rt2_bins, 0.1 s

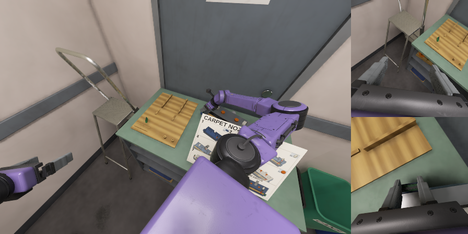R 359 -679 73, 52 -3 -86, -6 -100 0, 36. L 503 100 327, 57 -48 -67, -65 -76 0, 94. Base. Head -49 49. Camera 102 -59 707, 43 -49 -75, -75 -66 0

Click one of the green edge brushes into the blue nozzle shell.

0 128 128 126 128 128 128 255 128 128 128 128 128 128 0 128 128 128 128 128
